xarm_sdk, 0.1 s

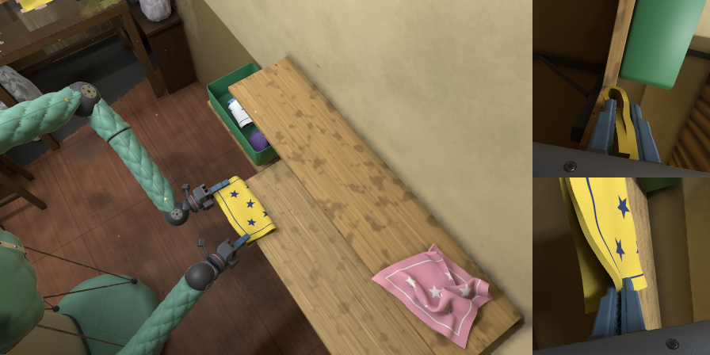R 730 -183 804, 92 22 -31, 30 8 95, 3. L 781 38 788, 100 0 0, 0 0 100, 14. Base. Camera 595 -554 2079, 23 37 -90, 84 -55 -2
right.set_servo_cartesian([729.7, -182.8, 804.5, 108.3, 0.3, 103.5])
right.set_gripper_position(23)
left.set_servo_cartesian([780.7, 37.7, 788.3, 90.1, 0.1, 90.2])
left.set_gripper_position(106)
base.move(0.0, 0.0, 0.0)

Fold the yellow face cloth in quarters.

right.set_servo_cartesian([729.7, -182.6, 804.6, 108.2, 0.3, 103.5])
left.set_servo_cartesian([780.4, 38.5, 788.9, 90.1, 0.1, 90.2])
left.set_gripper_position(52)
